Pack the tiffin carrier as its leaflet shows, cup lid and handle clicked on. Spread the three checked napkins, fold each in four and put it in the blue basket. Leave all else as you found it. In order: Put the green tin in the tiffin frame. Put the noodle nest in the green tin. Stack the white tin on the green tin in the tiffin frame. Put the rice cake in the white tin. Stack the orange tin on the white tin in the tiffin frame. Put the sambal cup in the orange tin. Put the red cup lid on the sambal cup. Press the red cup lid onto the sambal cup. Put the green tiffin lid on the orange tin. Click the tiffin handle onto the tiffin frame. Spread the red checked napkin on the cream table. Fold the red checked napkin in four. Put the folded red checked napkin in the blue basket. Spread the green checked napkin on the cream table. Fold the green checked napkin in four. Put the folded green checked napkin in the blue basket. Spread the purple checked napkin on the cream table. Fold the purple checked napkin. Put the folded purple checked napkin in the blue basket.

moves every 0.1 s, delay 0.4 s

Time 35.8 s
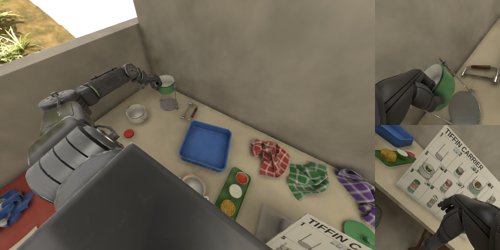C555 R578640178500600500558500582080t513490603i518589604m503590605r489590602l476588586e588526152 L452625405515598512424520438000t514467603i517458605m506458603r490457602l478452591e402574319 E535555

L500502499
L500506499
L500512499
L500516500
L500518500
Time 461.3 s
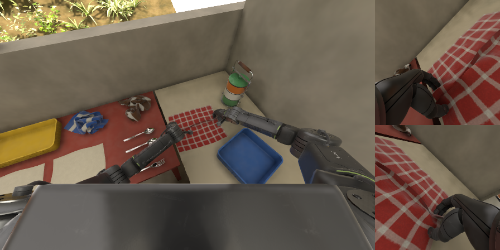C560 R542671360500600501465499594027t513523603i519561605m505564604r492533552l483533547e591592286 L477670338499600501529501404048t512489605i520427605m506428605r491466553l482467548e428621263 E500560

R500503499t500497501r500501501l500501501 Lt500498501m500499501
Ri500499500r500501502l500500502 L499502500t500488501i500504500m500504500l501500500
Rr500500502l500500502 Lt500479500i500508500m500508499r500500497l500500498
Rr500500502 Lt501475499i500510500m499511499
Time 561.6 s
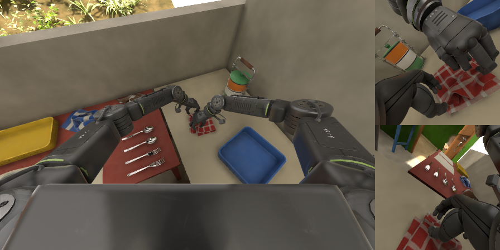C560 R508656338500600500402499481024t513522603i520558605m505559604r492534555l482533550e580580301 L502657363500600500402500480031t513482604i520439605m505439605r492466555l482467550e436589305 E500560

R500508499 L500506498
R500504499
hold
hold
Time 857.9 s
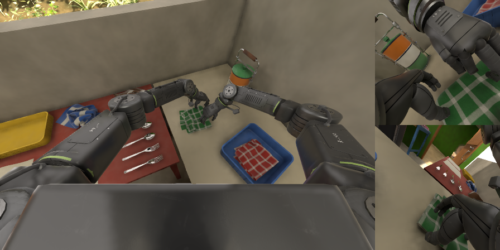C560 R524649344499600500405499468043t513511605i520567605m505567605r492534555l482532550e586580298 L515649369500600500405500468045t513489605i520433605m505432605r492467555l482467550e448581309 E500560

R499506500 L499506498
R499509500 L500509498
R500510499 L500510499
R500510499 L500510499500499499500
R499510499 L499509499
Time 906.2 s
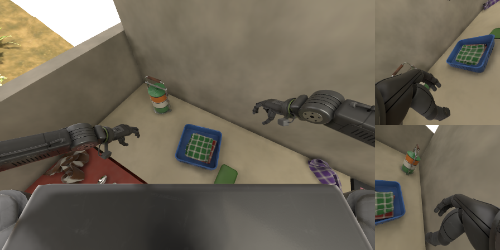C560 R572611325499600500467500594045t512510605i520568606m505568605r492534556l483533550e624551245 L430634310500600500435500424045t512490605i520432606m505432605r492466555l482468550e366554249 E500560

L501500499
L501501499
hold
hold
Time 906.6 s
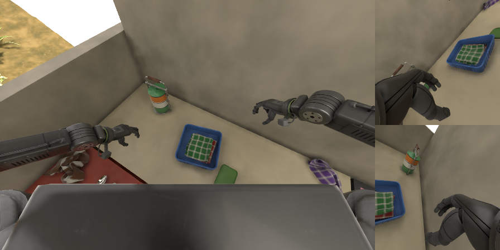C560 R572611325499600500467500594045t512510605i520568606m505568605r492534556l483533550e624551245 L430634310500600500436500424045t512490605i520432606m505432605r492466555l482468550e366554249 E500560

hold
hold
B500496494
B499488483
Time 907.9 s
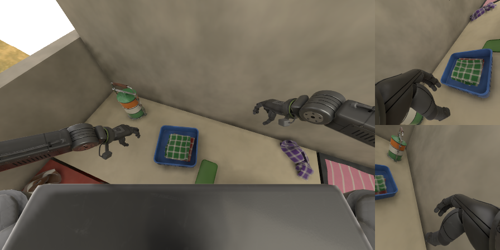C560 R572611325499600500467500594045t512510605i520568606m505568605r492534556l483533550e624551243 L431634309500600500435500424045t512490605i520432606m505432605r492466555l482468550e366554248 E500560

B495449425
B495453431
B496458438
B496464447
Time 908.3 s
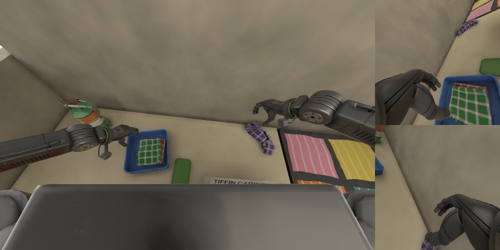C560 R572611325499600500467500594045t512510605i520568606m505568605r492534556l483533550e624551244 L431634309500600500435500424045t512490605i520432606m505432605r492466555l482468550e366554248 E500560

B497471457
B499479469
B500487482
R497499500500500499500
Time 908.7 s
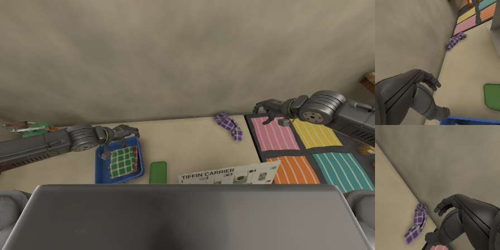C560 R571611325499600500467500594045t512510605i520568606m505568605r492534556l483533550e623551244 L430634309500600500435500424045t512490605i520432606m505432605r492466555l482468550e364554249 E500560

hold
L497500499
hold
hold
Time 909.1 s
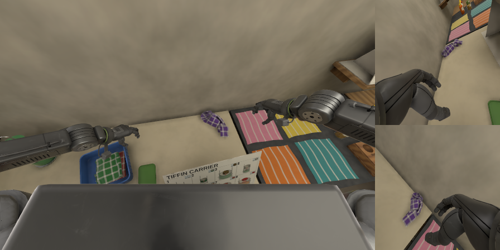C560 R571611325499600500467500594045t512510605i520568606m505568605r492534556l483533550e623551245 L430634309500600500436500424045t512490605i520432606m505432605r492466555l482468550e364554249 E500560

hold
R501500499
hold
hold
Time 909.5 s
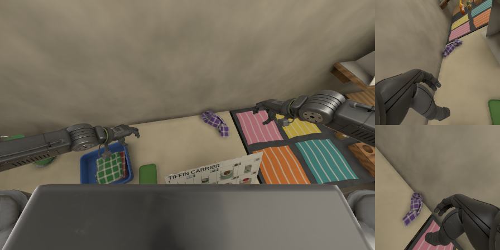C560 R572610325500600500467500594045t512510605i520568606m505568605r492534556l483533550e625551244 L431634309500600500436500424045t512490605i520432606m505432605r492466555l482468550e366554249 E500560

hold
hold
hold
R497504504
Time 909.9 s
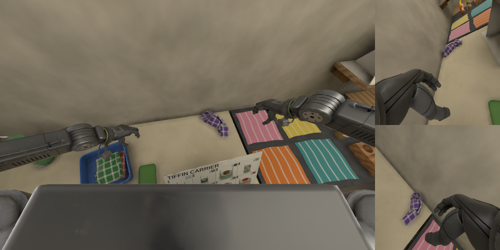C560 R572611325500600500467500594045t512510605i520568606m505568605r492534556l483533550e624551244 L431634309500600500436500424045t512490605i520432606m505432605r492466555l482468550e366554249 E500560

R493510510
R487518518
R484524524
R481528528
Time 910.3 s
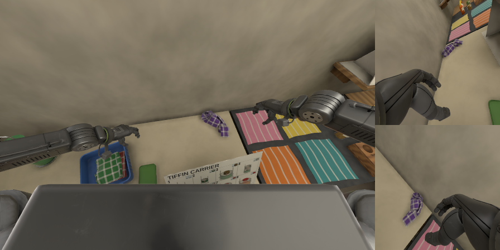C560 R571611326500600500467500594045t512510605i520568606m505568605r492534556l483533550e624551245 L431634309500600500436500424045t512490605i520432606m505432605r492466555l482468550e366554249 E500560

R480529529
R480529530
R480528530
R480529530501499500500
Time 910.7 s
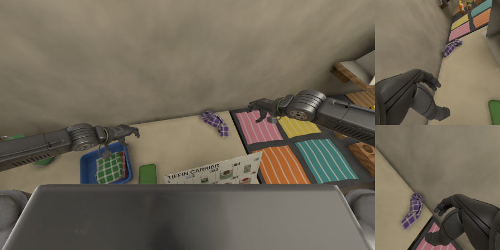C560 R567618333500600499467501594045t512510605i520568606m505568605r492534556l483533550e622554256 L431634309500600500436500424045t512490605i520432606m505432605r492466555l482468550e366554249 E500560

R480529529
R480530528
R482532526
R484535522e478519528
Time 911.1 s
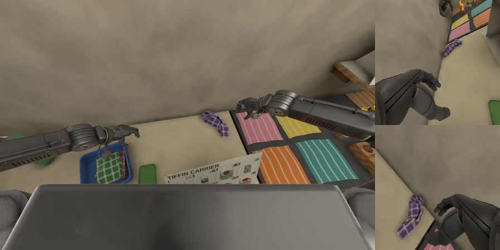C560 R560628343500600499466501594045t512510605i520568606m505568605r492534556l483533550e617560269 L431634309500600500436500424045t512490605i520432606m505432605r492466555l482468550e366554249 E500560

R486539518e478520524
R488541515e478521521
R489543514
R489543513
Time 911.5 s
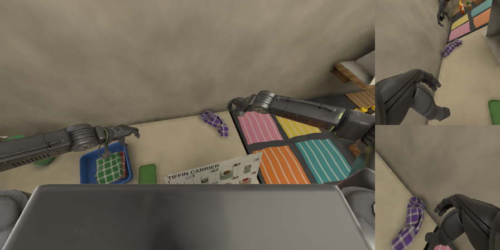C560 R554639352500600499466500594045t512510605i520568606m505568605r492534556l483533550e610567280 L431634309500600500436500424045t512490605i520432606m505432605r492466555l482468550e366554249 E500560

R489543513
R489543513
R490542513502500500500
R491536511
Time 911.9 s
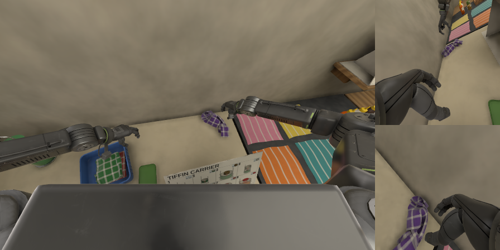C560 R550653358500600499466500594045t512510605i520568606m505568605r492534556l483533550e603574287 L431634309500600500436500424045t512490605i520432606m505432605r492466555l482468550e366554249 E500560

R493528508
R496517504
hold
hold
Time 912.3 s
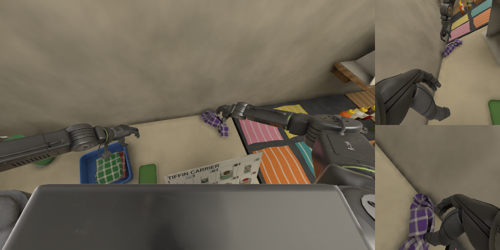C560 R546667362499600500466500594045t512510605i520568606m505568605r492534556l483533550e594583291 L431634309500600500436500424045t512490605i520432606m505432605r492466555l482468550e366554249 E500560

hold
hold
hold
R501499500
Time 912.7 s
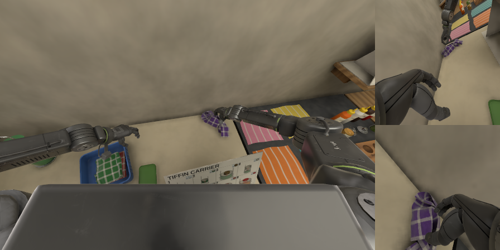C560 R545672364499600501466499594045t512510605i520568606m505568605r492534556l483533550e591586292 L431634309500600500436500424045t512490605i520432606m505432605r492466555l482468550e366554249 E500560

R502499500
hold
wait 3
Re498494506
Re496487511
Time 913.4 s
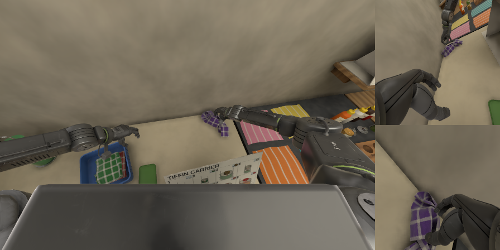C560 R545672364500600501466499594045t512510605i520568606m505568605r492534556l483533550e591586292 L431634309500600500436500424045t512490605i520432606m505432605r492466555l482468550e366554249 E500560

Re494481516
Re493479517
Re491479518
Re491481516
hold
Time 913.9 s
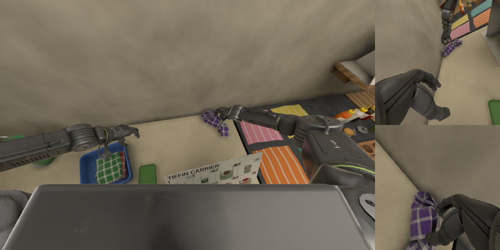C560 R545672364499600501466499594045t512510605i520568606m505568605r492534556l483533550e590582294 L431634309500600500436500424045t512490605i520432606m505432605r492466555l482468550e366554249 E500560

hold
hold
hold
hold
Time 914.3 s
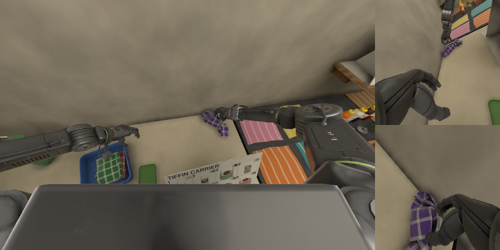C560 R545672364499600501466499594045t512510605i520568606m505568605r492534556l483533550e588576299 L431634309500600500436500424045t512490605i520432606m505432605r492466555l482468550e366554249 E500560

R504500495500498500500t500504500i500497500m500496500
R509502490500494500500t501506500i500498500m500497500r500500499l500500499
R515503483500490500500t500503500m500498500r499500500l499500500
R520505478500486500500t500505499i500497499m500498499
R522505474500484500500t500499500i500498500m500499500
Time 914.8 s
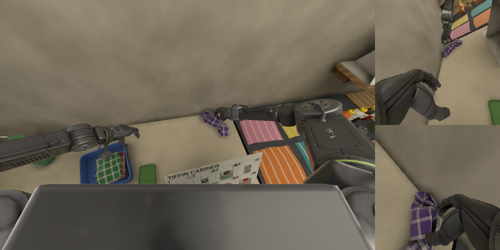C560 R545672364500600501466499594045t512511605i520568606m505568605r492534556l483533550e588576299 L431634309500600500436500424045t512490605i520432606m505432605r492466555l482468550e366554249 E500560

R524506473500483500500i500499500l501500500
R524506473499483500500l501500500
R523506474499483500500t500499500
R519505478499486500500
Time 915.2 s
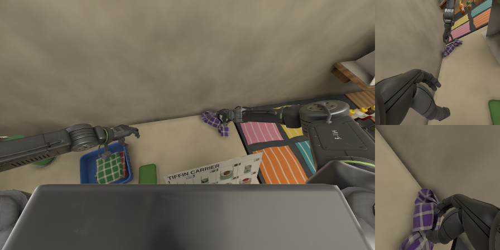C560 R550673358500600501455499589036t513516604i520565605m505565605r491534555l482533550e593575296 L431634309500600500436500424045t512490605i520432606m505432605r492466555l482468550e366554248 E500560

R515504482500489500500
R509502489500493500500
R505501493
hold
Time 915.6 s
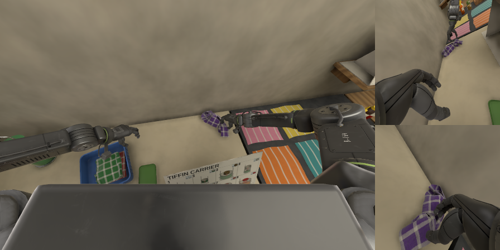C560 R558675350500600501438499579038t513514605i520564605m505565605r491534556l482533550e597573293 L431634309500600500436500424045t512490605i520432606m505432605r492466555l482468550e366554249 E500560

hold
hold
hold
R500501499
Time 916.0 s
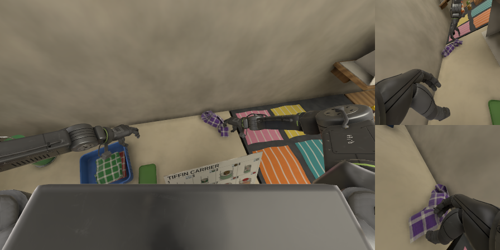C560 R561676347500600501432499573038t513514604i520564605m505565605r491534556l482533550e599573292 L431634309500600500436500424045t512490605i520432606m505432605r492466555l482468550e366554249 E500560

R500504499
R500506499
R500507499
R500507499
R499507499
R499507499
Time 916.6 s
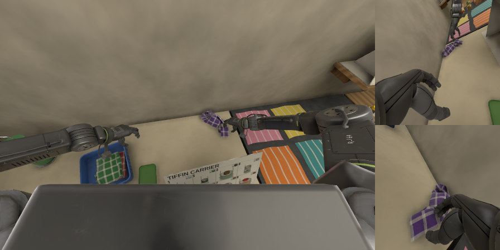C560 R561677346500600500432499573038t513514604i520564605m505565605r491534556l482533550e598574292 L431634309500600500436500424045t512490605i520432606m505432605r492466555l482468550e366554249 E500560

R499506499
R500507499
R500507498
R500507499
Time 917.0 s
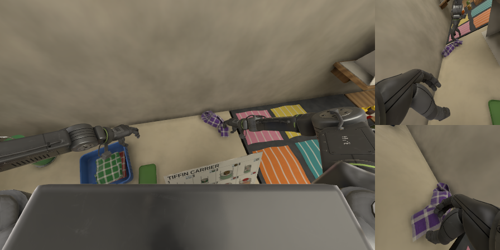C560 R561679346500600500432500573038t513514604i520564605m505565605r491534556l482533550e597576292 L431634309500600500436500424045t512490605i520432606m505432605r492466555l482468550e366554249 E500560

R500507499
R500507499
R500507499500500501500
R500506499
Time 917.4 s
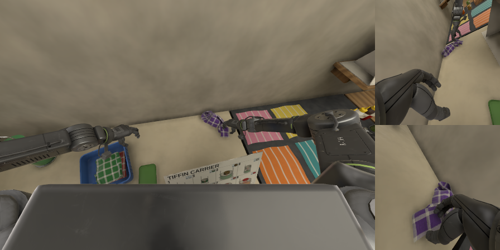C560 R560682346500600500432499573038t513514604i520564605m505565605r491534556l482533550e596578291 L431634309500600500436500424045t512490605i520432606m505432605r492466555l482468550e366554249 E500560

R500507498
R500507499
R500507499
R500507499
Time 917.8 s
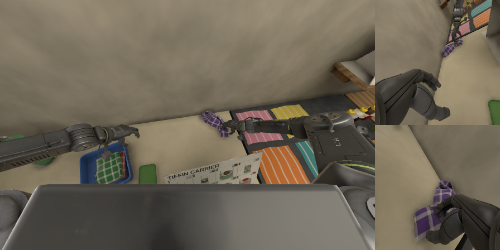C560 R560684346499600500432499573038t513514604i520564605m505565605r491534556l482533550e595581291 L431634309500600500436500424045t512490605i520432606m505432605r492466555l482468550e366554249 E500560

R500507499
R500506499
R500506499
R501504499
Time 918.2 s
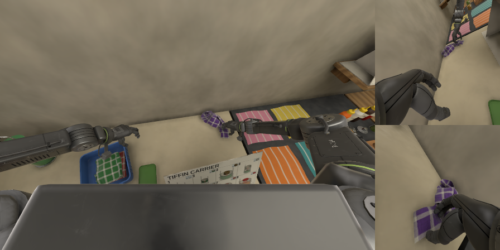C560 R560687346499600500432499573038t513514604i520564605m505565605r491534556l482533550e593583291 L431634309500600500436500424045t512490605i520432606m505432605r492466555l482468550e366554249 E500560

hold
hold
hold
hold
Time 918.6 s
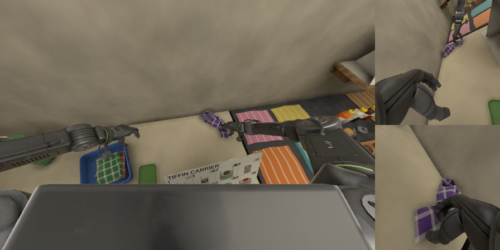C560 R560689346499600500432499573038t513514604i520564605m505565605r491534556l482533550e592585291 L431634309500600500436500424045t512490605i520432606m505432605r492466555l482468550e366554249 E500560

R499501498
R499503497
R498504497
R499504497m501500500
R499503497
hold
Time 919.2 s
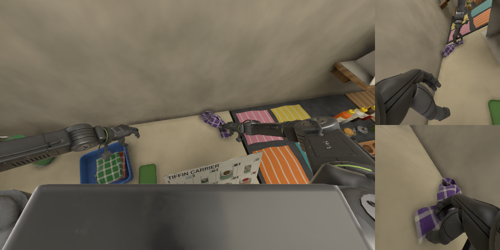C560 R560690346499600500432499573038t513514604i520564605m505565605r491534556l482533550e592585291 L431634309500600500436500424045t512490605i520432606m505432605r492466555l482468550e366554249 E500560

Rm500501500
hold
hold
hold
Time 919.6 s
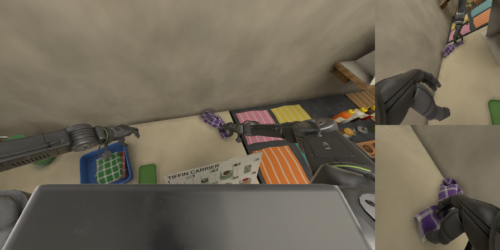C560 R560691346499600501432499573037t513514604i520564605m506564605r491534556l482533550e592586290 L431634309500600500436500424045t512490605i520432606m505432605r492466555l482468550e366554249 E500560

hold
R500502499
Ri501500500m500501501
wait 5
Ri500501500
hold
hold
hold
R500501498501500500500m500502501
R500502498503500502500
R500502498503500503500
hold
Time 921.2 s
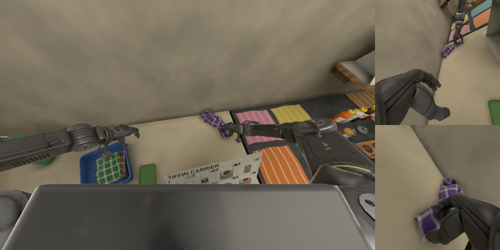C560 R560691346499600501432498573038t513514604i520565605m505564605r491534556l482533550e591587290 L431634309500600500436500424045t512490605i520432606m505432605r492466555l482468550e366554249 E500560

R501501498
hold
R500502499
Ri500500501
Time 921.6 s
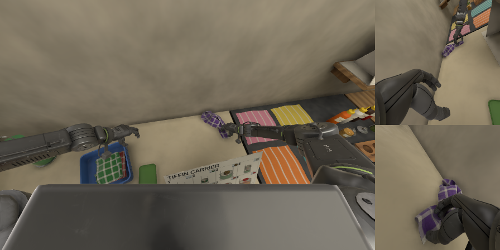C560 R560691346496600504432495573038t513514604i520565605m505565605r491534556l482533550e592588288 L431634309500600500436500424045t512490605i520432606m505432605r492466555l482468550e366554249 E500560

hold
hold
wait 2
R500502498501500501500
Rt500503500i500498499m500498500
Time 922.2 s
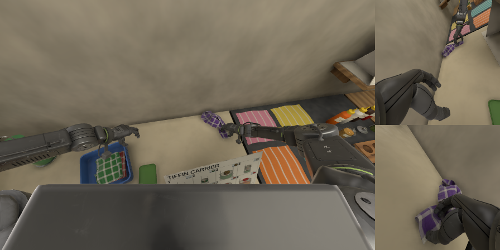C560 R560691346496600504432494573038t513514604i520565606m505565605r491534556l482533550e592589288 L431634309500600500436500424045t512490605i520432606m505432605r492466555l482468550e366554249 E500560

R500502499t500506499i500495499m500497499l500500499
R499502500t501513498i500492498m500494498r501500498l500500498
R498502501t502518496i499490498m500491498l501500498
R498501501t501515496i499491498r500500497l501500498
R499501501t501511497i499492499m500493499l501500498
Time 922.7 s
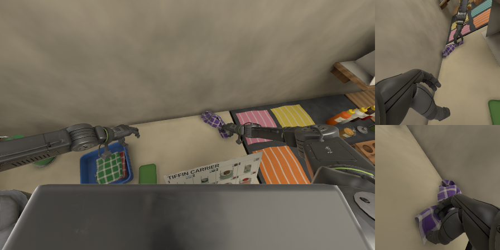C560 R560691346495600505432493573033t512517604i520562605m505563605r491534556l482533550e593589287 L431634309500600500436500424045t512490605i520432606m505432605r492466555l482468550e366554249 E500560

R499501501t500507498i500494499m500495499r500500498
R499500501t500506499i500495499m500495499r500500498l500500498
R498500501t500506499i500495499m500495499r500500498l500500498
R498500501t500506499m500495500r500500498
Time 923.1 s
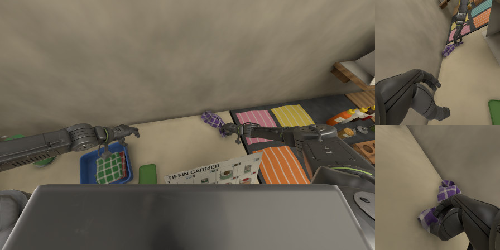C560 R559691346495600505432493573011t514531601i519553603m505556603r492534553l483533548e592590287 L431634309500600500436500424045t512490605i520432606m505432605r492466555l482468550e366554249 E500560

R498499502i499495500r500500498l500501498
Rt500506498i499495499m500495499r500500498
R498499501t500507498i499494499m500495499r500501498
R498500501m500495498l500501499
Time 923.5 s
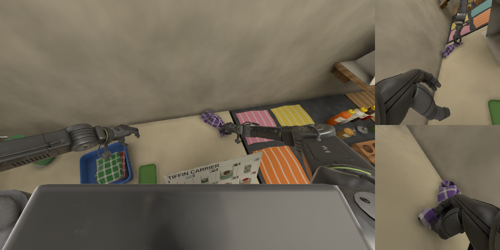C560 R558691347495600505432493573003t515535601i519550603m505552603r492533550l482533545e591590288 L431634309500600500436500424045t512490605i520432606m505432605r492466555l482468550e366554249 E500560

R498500501t500508497i500494498
R499500501t500509497i499493498m500495499r500501499
R499500501i499493498l500501499
hold
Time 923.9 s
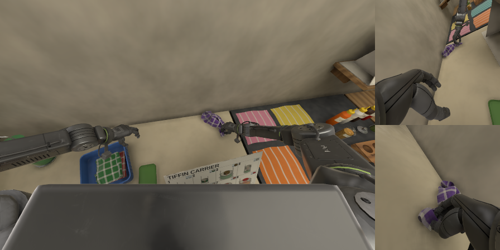C560 R558691348495600505432493573001t514535602i519549604m505549603r492534548l482534544e591589289 L431634309500600500436500424045t512490605i520432606m505432605r492466555l482468550e366554249 E500560

Rt500510496i499493498m499495498r499501499
Rt500511496
Rm499495498
Ri499492497r500501500
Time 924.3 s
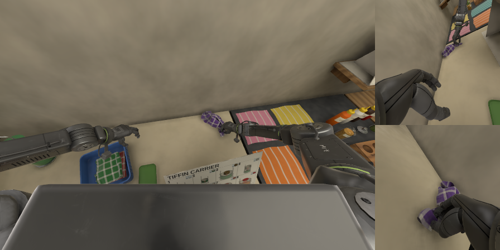C560 R557691348495600505432493573001t514534602i519548605m506548604r492535547l482535543e590589289 L431634309500600500436500424045t512490605i520432606m505432605r492466555l482468550e366554249 E500560

Rm500494498
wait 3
R501495499
R500489499
R499481501t500512495
R498474502
R497470503499501499500
R495468504
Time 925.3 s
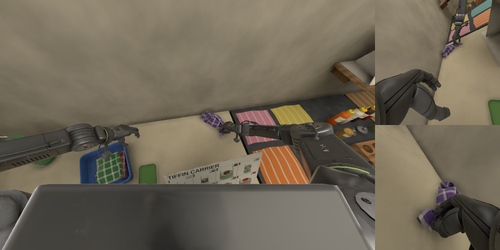C560 R557690348495600505432493573001t514534602i519548605m505548604r491536547l482535543e591588289 L431634309500600500436500424045t512490605i520432606m505432605r492466555l482468550e366554249 E500560

R495468505498502498500
R495469505498502498500
R495469505498502498500
R495469505498502498500
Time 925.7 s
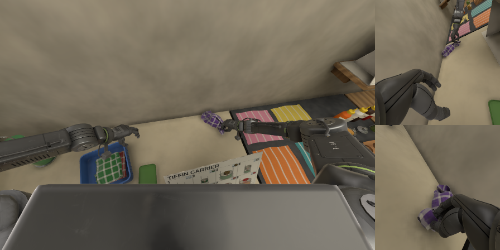C560 R556682349496600505433494574001t514534602i519548605m505548604r491536547l482535543e595580291 L431634309500600500436500424045t512490605i520432606m505432605r492466555l482468550e366554249 E500560

R494468505
R494468505498501498500
R493469504498502499500
R492469503
